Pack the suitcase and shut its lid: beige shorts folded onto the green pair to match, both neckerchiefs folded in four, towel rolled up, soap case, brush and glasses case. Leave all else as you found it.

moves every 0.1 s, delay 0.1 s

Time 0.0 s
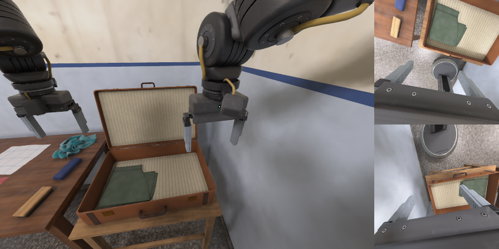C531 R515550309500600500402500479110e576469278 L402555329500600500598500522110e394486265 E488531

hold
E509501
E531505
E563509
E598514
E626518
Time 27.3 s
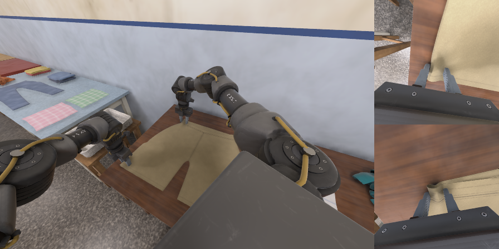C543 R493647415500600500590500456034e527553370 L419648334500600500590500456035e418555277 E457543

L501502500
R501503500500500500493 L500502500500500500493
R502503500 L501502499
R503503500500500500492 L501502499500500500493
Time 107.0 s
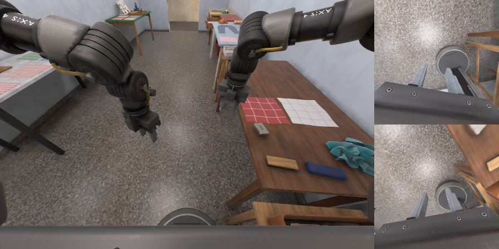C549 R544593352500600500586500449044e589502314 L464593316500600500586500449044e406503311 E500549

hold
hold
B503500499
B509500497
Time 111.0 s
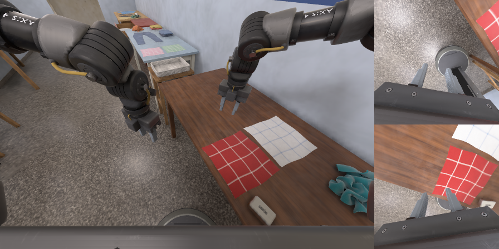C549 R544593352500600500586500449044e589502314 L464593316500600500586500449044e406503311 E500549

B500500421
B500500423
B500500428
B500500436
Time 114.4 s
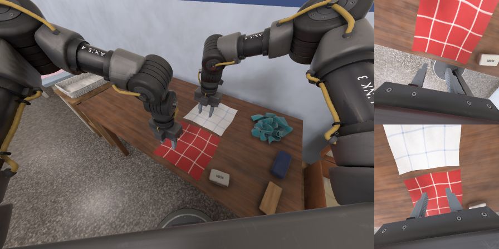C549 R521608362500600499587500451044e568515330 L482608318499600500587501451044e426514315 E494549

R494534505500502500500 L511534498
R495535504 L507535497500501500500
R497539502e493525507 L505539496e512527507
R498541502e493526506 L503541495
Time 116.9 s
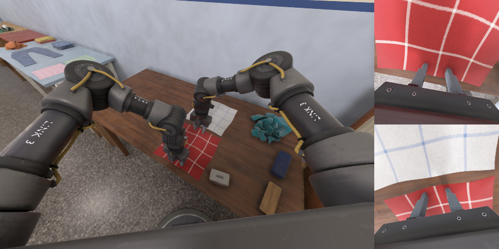C549 R517645366500600500586500449044e560542336 L487645316500600500586500449044e436543322 E494549

hold
hold
hold
hold
R500502500500500501494 L500502500500500500495
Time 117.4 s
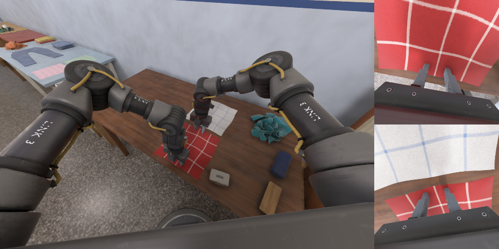C549 R517645366500600500586500449039e560542336 L487645316500600500586500449038e436543322 E494549

hold
hold
hold
R500502500500500500494 L499502500500500500494
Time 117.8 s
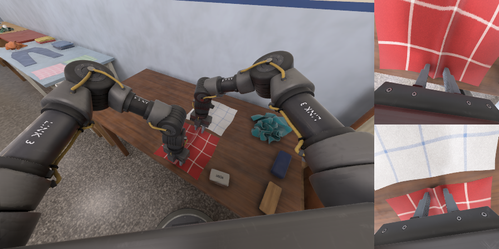C549 R517645366500600500586500449033e561542336 L487645316500600500586500449034e436543322 E494549

hold
hold
hold
R500502500500500500495 L500502500500500500494
hold
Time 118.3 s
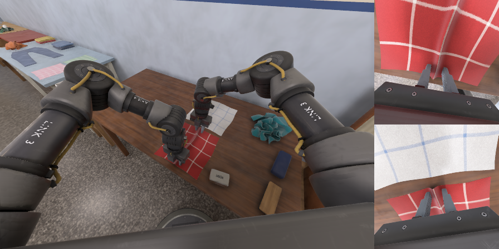C549 R517645366500600500586500449023e561542336 L487645316500600500586500449022e436543322 E494549

hold
hold
R500502500500500500494 L500502500500500500494
hold
hold
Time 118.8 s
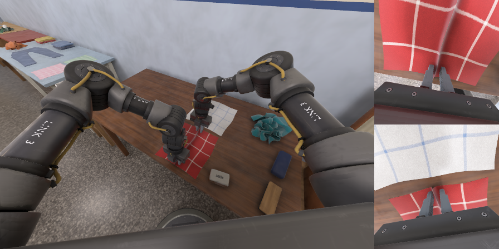C549 R517645366500600500586500449017e560542336 L487645316500600500586500448016e436543322 E494549

hold
R500502500500500501494 L499502500500500500495
hold
hold
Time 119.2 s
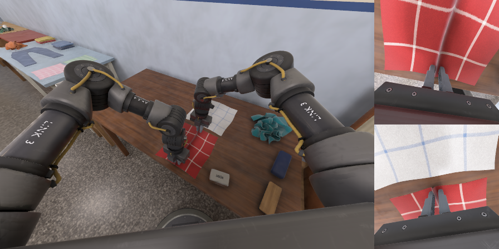C549 R517645366500600500586500449011e561542336 L487645316500600500586500448011e436543322 E494549

hold
R500502500499500500497 L500502500500500500496
hold
L500502500499500500503
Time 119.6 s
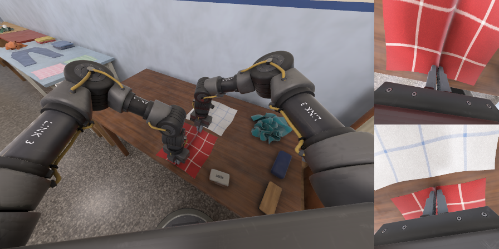C549 R517645366500600500586500448006e561542336 L487645316500600500586500448005e436543322 E494549

hold
R500502500500500500495 L500502500500500500495
hold
hold
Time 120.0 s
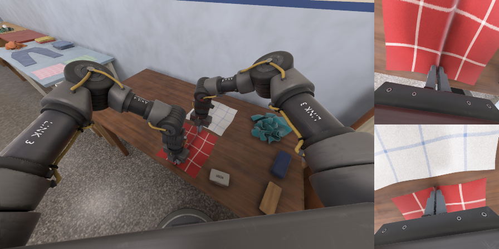C549 R517645366500600500586500448002e561542336 L487645316500600500586500448004e436543322 E494549

hold
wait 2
R500497500 L500497500
R500490500 L500491500
R500481500 L500482500
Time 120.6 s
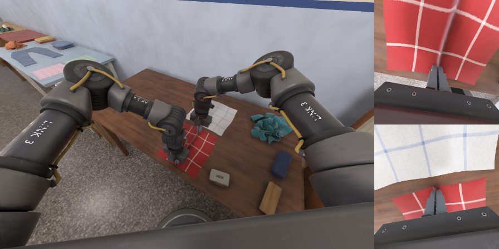C549 R517644366500600500586500449002e561542336 L487644316500600500586500448002e436543322 E494549

R500475499 L500475499
R500473499 L500472499e498477497
R501474499 L501474499e501475496
R503473499 L503474499e501477496
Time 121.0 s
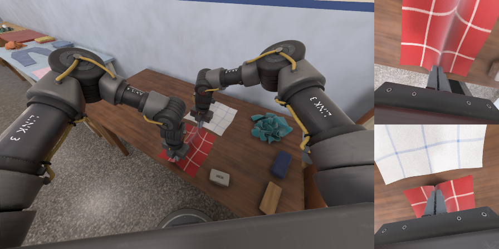C549 R518635365500600500586500448002e563536335 L487634316500600500586500448002e435536321 E494549

R504473498 L505473497
R506473496 L506473496
R507475495 L507475495
R509477494 L509477494
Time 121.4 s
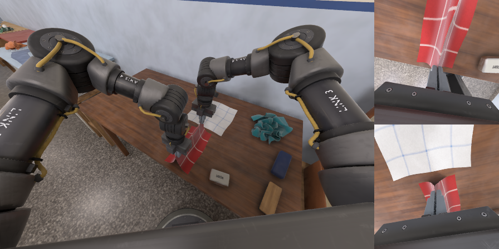C549 R519624364500600500586500449002e566528334 L489624315500600500586500448002e435527320 E494549

R511478493 L510479494
R514480492 L513480492
R516482490 L516482490
R514485491 L515486490e512497498
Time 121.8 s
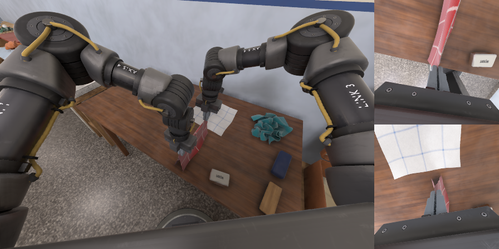C549 R524615361500600500586500448002e572522332 L494615312500600500586500448002e438520318 E494549

R511490493 L512490493e508505501
R506495497 L506495496e504507502
R502499499
hold
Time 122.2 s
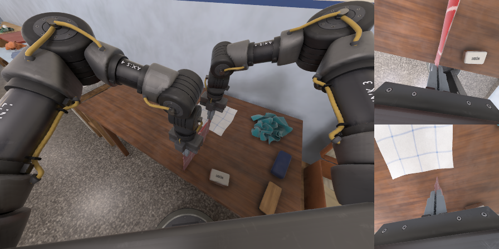C549 R528612359500600500586500448002e577518330 L498611310500600500586500448002e441521318 E494549

hold
hold
L500500500
hold
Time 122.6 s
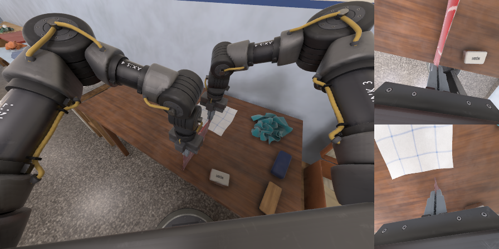C549 R528612359500600500586500448002e577518330 L498612310500600500586500448002e441521318 E494549

hold
hold
hold
hold
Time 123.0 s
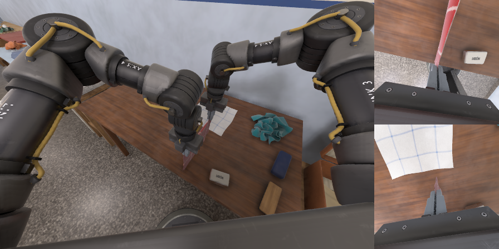C549 R528612359500600500586500448002e577518330 L498612310500600500586500448002e442521318 E494549

hold
R499504501500500499500 L499505500499500499500
R498510501499500498500 L498510501
R495517503498500497500 L495517503498500497500
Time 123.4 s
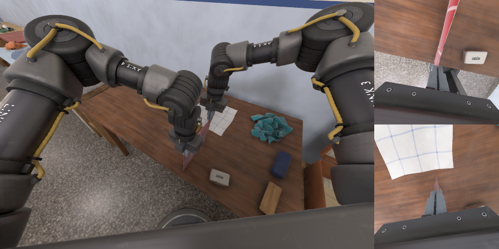C549 R528613359501600500586499448002e577519330 L498613310501600499586499448002e441521318 E494549

R493520505498500496500 L492520505498500496500
R490521506498500496500 L490521506497500496500
R488520507498500496500 L488519507498500497500
R486519508499500497500 L487518508498500497500
